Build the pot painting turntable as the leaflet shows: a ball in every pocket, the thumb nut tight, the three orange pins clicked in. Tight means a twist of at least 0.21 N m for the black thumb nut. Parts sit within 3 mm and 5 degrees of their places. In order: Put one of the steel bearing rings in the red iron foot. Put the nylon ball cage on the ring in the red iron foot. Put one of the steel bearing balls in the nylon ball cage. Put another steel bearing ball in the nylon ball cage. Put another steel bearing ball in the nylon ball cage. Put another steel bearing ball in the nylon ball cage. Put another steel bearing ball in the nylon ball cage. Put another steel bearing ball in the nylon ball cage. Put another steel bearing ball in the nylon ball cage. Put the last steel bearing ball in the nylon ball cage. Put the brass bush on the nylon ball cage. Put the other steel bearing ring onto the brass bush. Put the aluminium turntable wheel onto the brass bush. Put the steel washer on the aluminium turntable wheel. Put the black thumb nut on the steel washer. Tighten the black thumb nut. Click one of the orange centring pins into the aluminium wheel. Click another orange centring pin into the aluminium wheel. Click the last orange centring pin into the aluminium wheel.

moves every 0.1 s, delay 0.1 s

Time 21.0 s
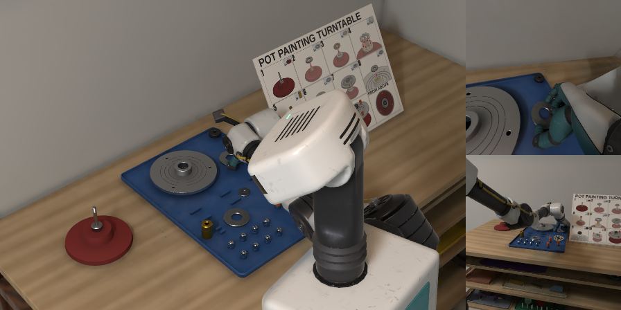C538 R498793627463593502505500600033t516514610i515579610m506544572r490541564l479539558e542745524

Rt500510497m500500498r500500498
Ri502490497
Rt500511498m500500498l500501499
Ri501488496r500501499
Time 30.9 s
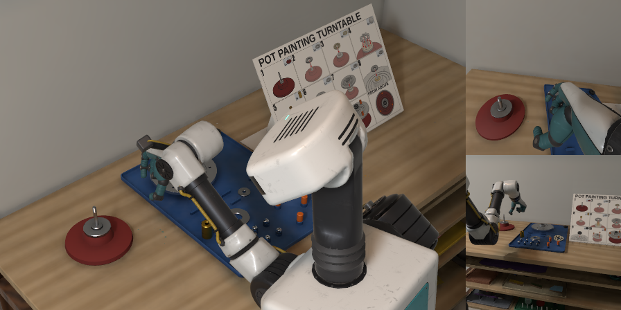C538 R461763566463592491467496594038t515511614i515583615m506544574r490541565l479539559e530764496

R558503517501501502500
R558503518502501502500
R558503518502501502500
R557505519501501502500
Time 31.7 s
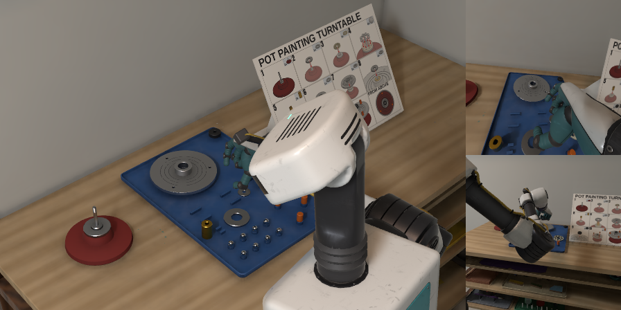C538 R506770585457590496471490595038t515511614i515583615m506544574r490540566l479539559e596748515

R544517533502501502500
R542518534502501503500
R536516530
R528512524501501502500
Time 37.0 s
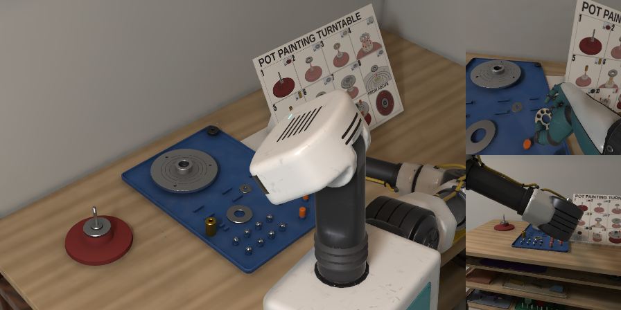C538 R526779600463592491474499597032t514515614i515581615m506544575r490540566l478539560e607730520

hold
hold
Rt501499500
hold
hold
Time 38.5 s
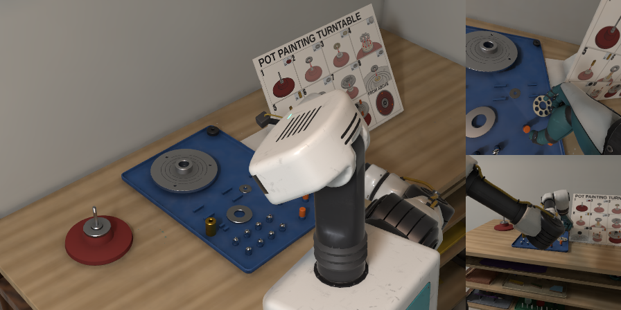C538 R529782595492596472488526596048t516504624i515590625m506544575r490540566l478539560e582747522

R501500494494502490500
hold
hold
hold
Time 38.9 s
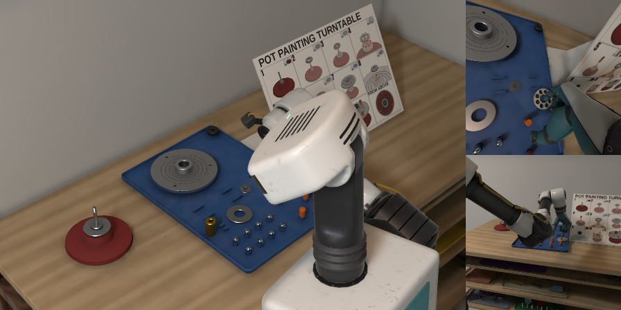C538 R530782594502594466494534594049t515503624i515590625m506544575r490540566l478539560e575749522

hold
hold
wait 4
R501505499
R501511499
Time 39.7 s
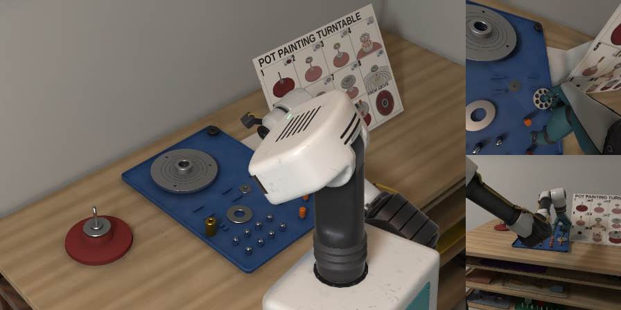C538 R530783594502594466494534594049t515503624i515590625m506544575r490540566l478539560e575750522

R499511495
R496504492
R493499489
R492498488
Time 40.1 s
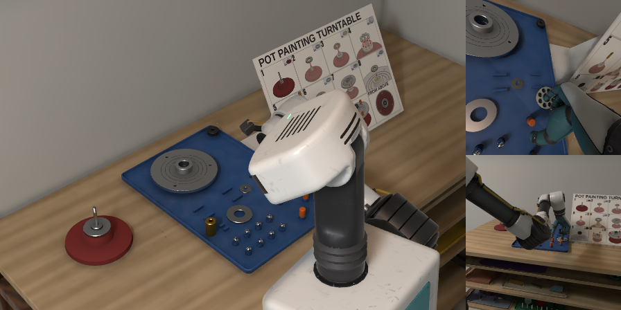C538 R529786592502594466494534594049t515503624i515590625m506544575r490540566l478539560e575752520

R490498488
R490498488
R489498488
R490497489
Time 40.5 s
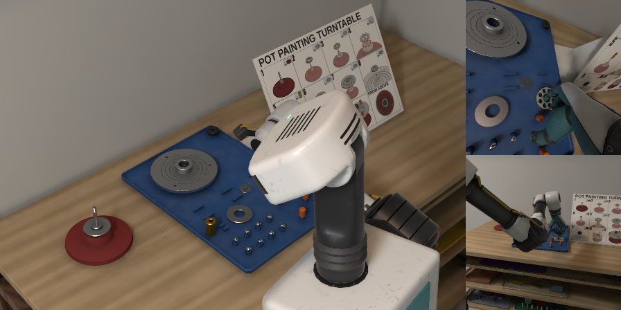C538 R524786587502594466494534594049t515503624i515590625m506544575r490540566l478539560e573754518

R493491493
R497486497
R500487499
hold
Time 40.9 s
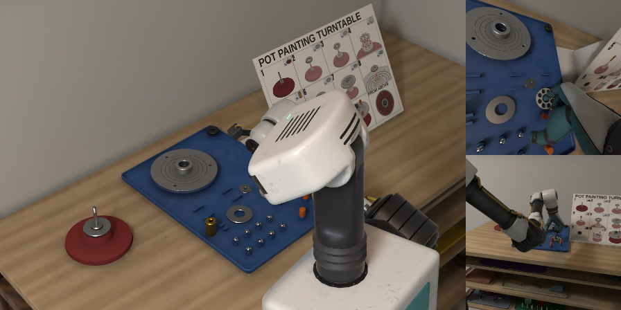C538 R523783586502594466494534594049t515503624i515590625m506544575r490540566l478539560e571754519

hold
hold
R501498502503504503500t500504496i500495492
R501497505507509506500t500505492
R502497507510513507500i500496492
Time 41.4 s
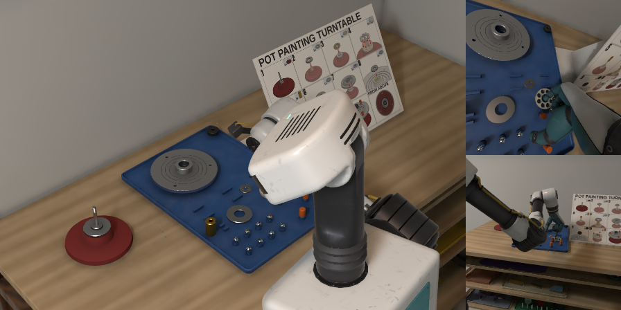C538 R523783587499595468496532595044t515506623i515586622m506544575r490540566l478539560e574754518

R502496507511513508500t500503493i500499496
R502497507511513508500t500505499i500496499m500500499r500500499l501501499
R502496508511514509500t498501499i500499499r499500500l501500500
R501497508510514509500t500500499r499500500
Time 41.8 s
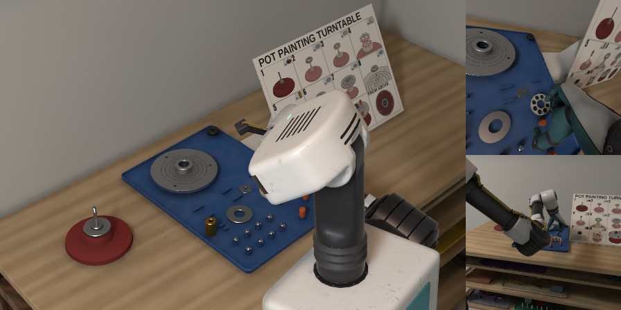C538 R523782590485597483510518598037t515511616i515582616m506544574r490540566l479539560e582754516

R502497507510514508500r500500501
R502497507511513508500m500500501
R501497507511513508500
R501498507510513508500
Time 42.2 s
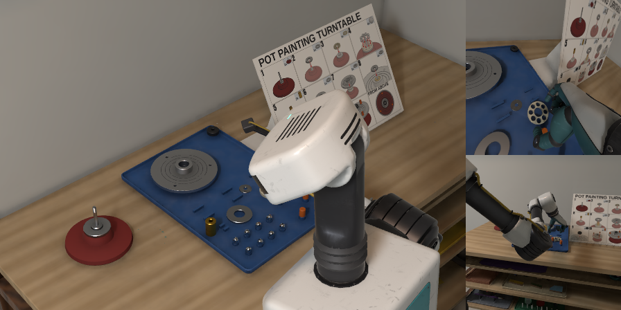C538 R523781595472596501527507596038t515510614i515583615m506544574r490540566l479539560e585755513

R501498505509511507500
R500499503506507504500
hold
R500498499
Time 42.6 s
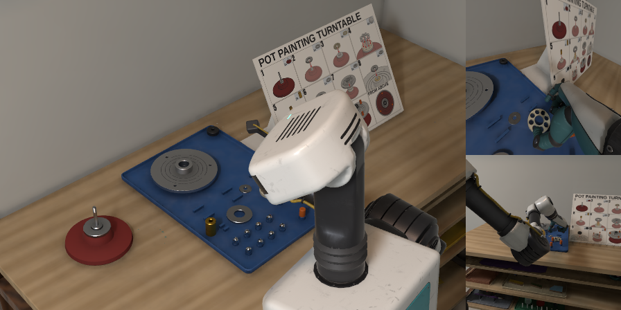C538 R523781597466593515539500592038t515510614i515583615m506544575r490540567l479539560e585758511

hold
hold
hold
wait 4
R499508498500502500500
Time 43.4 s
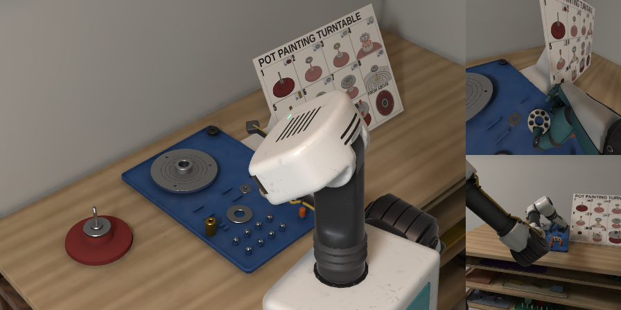C538 R523781597466593515539500592038t515510614i515583615m506544575r490540567l479539560e585758511

R499518498500503500500
R499524497500503500500
R499521498
R500517498
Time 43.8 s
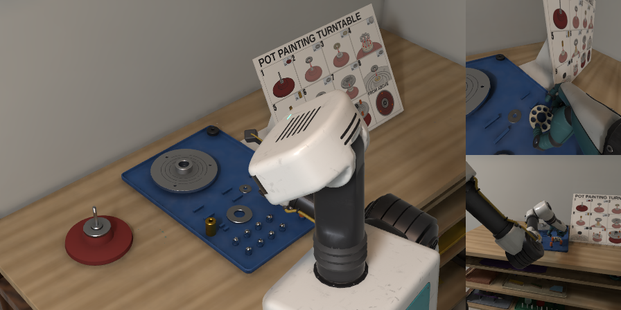C538 R523790597466593516542500591038t515510614i515583615m506544575r490540567l479539560e582762507

R500512499
R500505499
hold
hold
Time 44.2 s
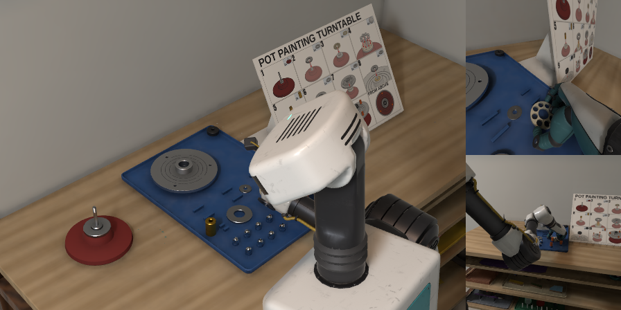C538 R523792597466593516542500591038t516510614i515583615m506544575r490540567l479539560e581763506

Rt500503496i501496493
Rt500505493
Rt500504495i500498497
Rt500504502i500496503m500500499r500500499l500501499
Rm500500498r500500498l500501498
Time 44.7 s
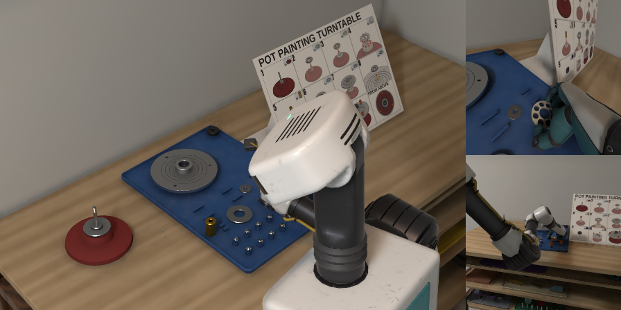C538 R523793597466593516542500591033t516514608i516581610m506544575r490540567l479539560e581763506

Rt500505499i501493497m500500497r500500497
Rl500500498
R500502499t500505496m500500498
hold
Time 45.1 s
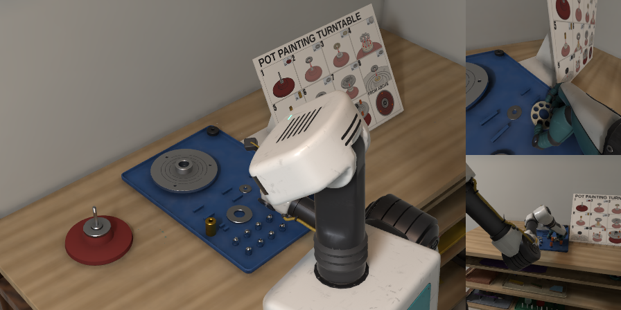C538 R523793597466593516542500591033t517514609i516580609m506544572r490540564l479539558e581763506

Rt499506499r500501499
Rt499507499i501492499m500500499l500500499
hold
Rt499508499i501491498m500500499r500500499
Rt499509498i501490497m500500499
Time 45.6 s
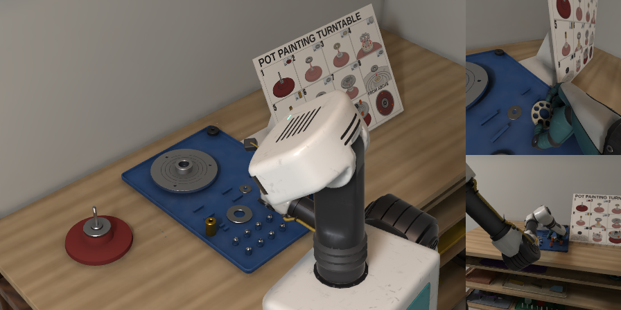C538 R523793597466593516542500591033t516514609i516580609m506544569r490541562l479540556e581763506

R500499499
Rt499511498i501489497m500500499r500500499l501501499
hold
R500498498t500512498i502487497m500500499r500500499
hold
Rt500514497i502486496m500500499r500501499l500500499
hold
Rt500515497i502485496m500500499r500501499
R500497499
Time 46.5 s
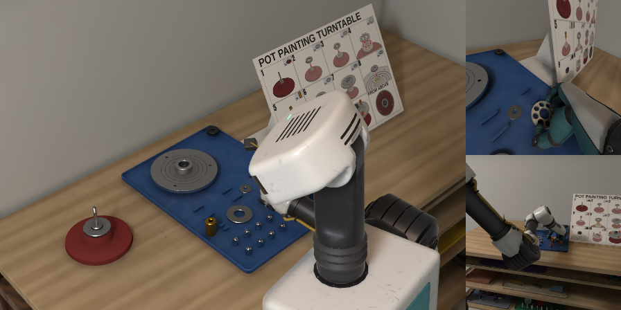C538 R523793597466593516542500591033t516514609i516580609m506544568r490542560l479540555e581763506

Rt500517496i502483495m500500499r499500499l500500499
hold
hold
Rt501519495i503482494m500500499r500500499
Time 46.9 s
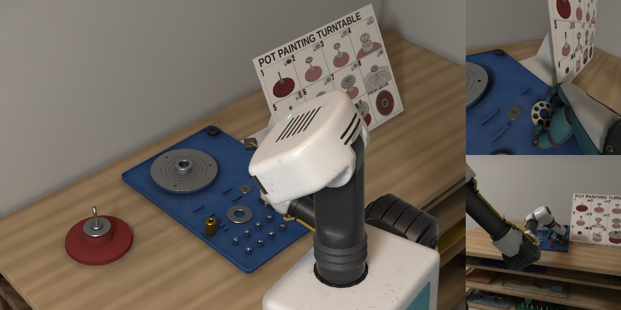C538 R523793597466593516542500591033t516514609i516580609m506544567r490542560l478540554e581763506

hold
Rt501520495i503480494m500500498r500501499l501501499
hold
Rt501521494i503479493r500501499
hold
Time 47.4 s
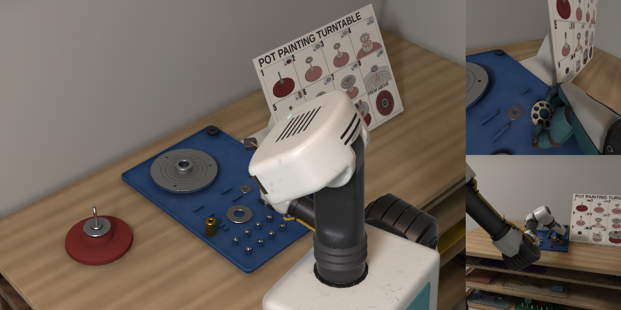C538 R523792597466593516542500591033t516514609i516580610m506544565r490542559l479541553e581763506

R501496499t501523493i503478491m500501499r500500499l500500499
R501493499
R500484499t501524493i503476491r500500499
R498473497
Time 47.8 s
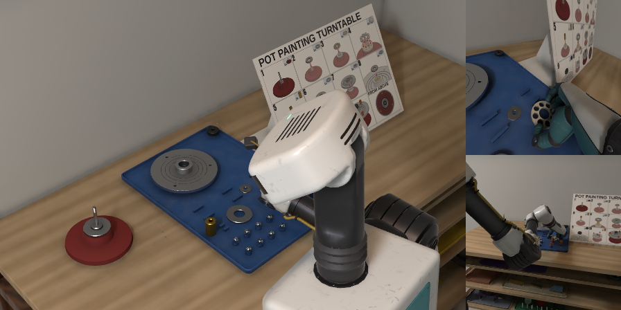C538 R523789597466593516542500591033t516514610i516580609m506545564r490542558l478541552e582762507

R490464491500497500500t501525491i504475490m500500499r500501499
R480461482500494500500
R470462474500491500500t501526491i504474490l500500499
R463465470500490500500
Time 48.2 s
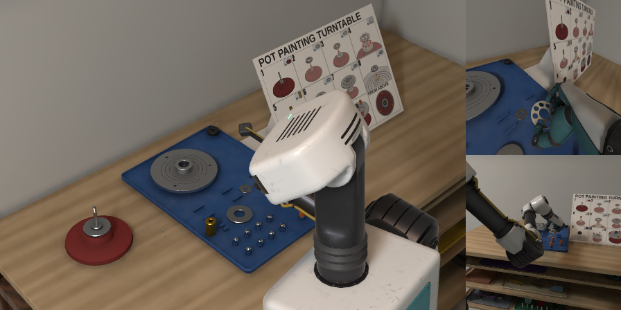C538 R516777591465593514536500593033t517515610i516580610m506545563r490543557l478541552e579761509

R456468474500488500500
R451472481500487500500
R447479495499487500500
R445486505499487500500
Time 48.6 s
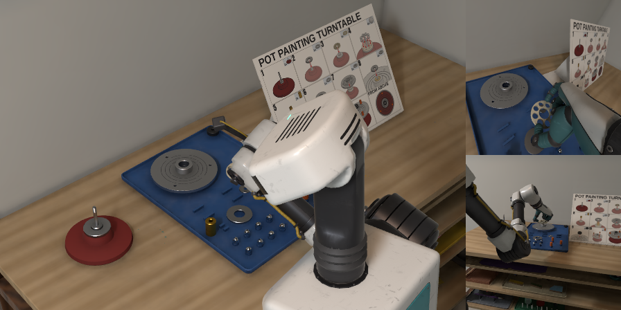C538 R498767584464593507520500598033t517515610i517580610m506545563r490543557l478541551e558765507

R444492513500488500500
R444495514501488500500
R444497507501488500500
R443498496501487500500
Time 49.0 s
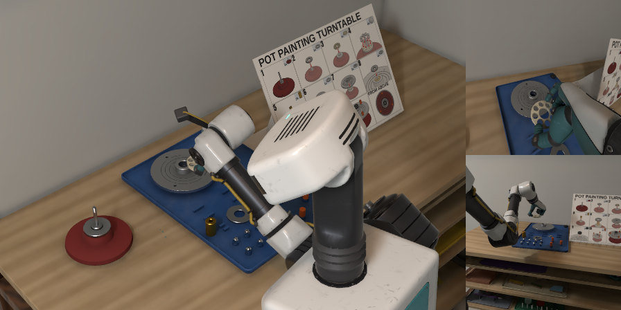C538 R476765589463593501503500600033t517515610i517580610m506545563r490543557l478541551e536759508

R445498481500488501500
R449498471500489501500
R452498464500489500500
R454499462501489500500
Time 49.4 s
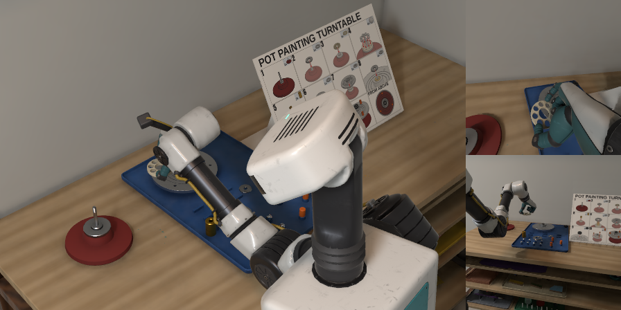C538 R453765577464593494485501599033t517515610i517580610m506545563r490543557l478541551e521756501

R454498461501489500500
R455498461500489501500
R456498462500489500500t501527490i503474489m500500499r500500499l500501500
R458499464500490500500
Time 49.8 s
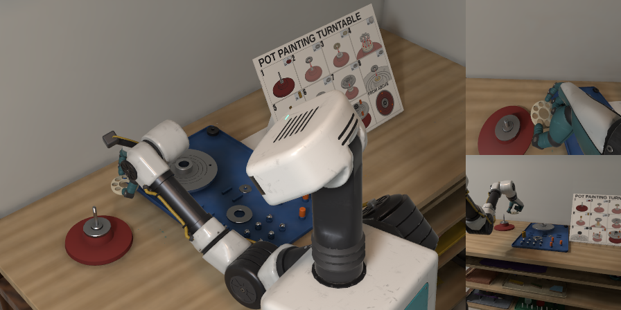C538 R435765563465593489471500596033t517515610i517580610m506545563r490543556l478542551e510754491

R466498470500492500500
R476498478500494501500
R487497488
R495498494
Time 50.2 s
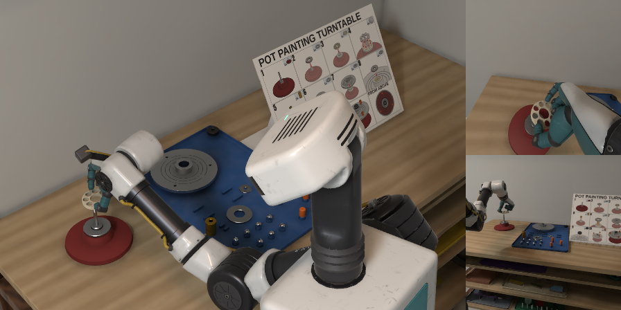C538 R427765555465593487464500593033t517515610i517580610m506545562r490543556l478542551e504751486

hold
hold
hold
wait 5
R500508499500499499500
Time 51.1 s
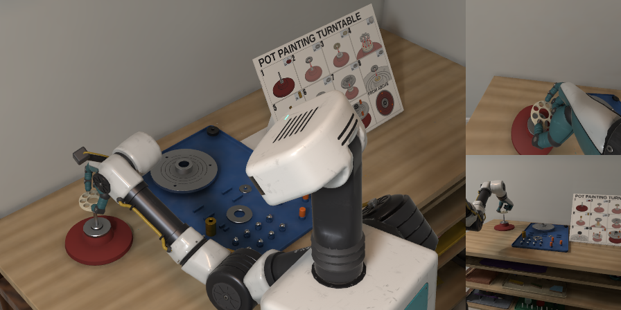C538 R427765555465593487464500593033t517515610i517580610m506545562r490543556l478542551e504751486

R500517498500499498500
R500525498
R500525498
R501525498
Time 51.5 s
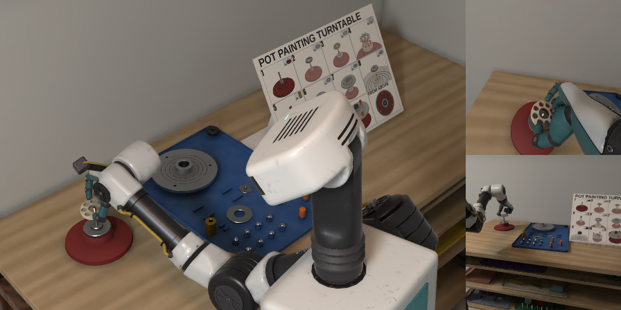C538 R427775555467593486464501593033t517515610i517580610m506545562r490543556l478542551e506753485

R501522499
R500518499
R500513499
R500507499
